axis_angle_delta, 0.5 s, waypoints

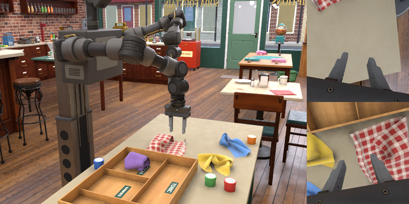R 593 -148 150, 0 0 -100, -100 -1 0, 50. L 442 208 264, -1 0 -100, -87 49 1, 40. Base. Camera 1024 -1427 657, -38 89 -26, 92 40 0

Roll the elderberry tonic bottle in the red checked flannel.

right position: 0.0 0.0 -5.9
left position: 0.4 -0.4 -6.0; rotation: 0.01 0.01 1.00 0.8
base: 0.0 0.0 0.0
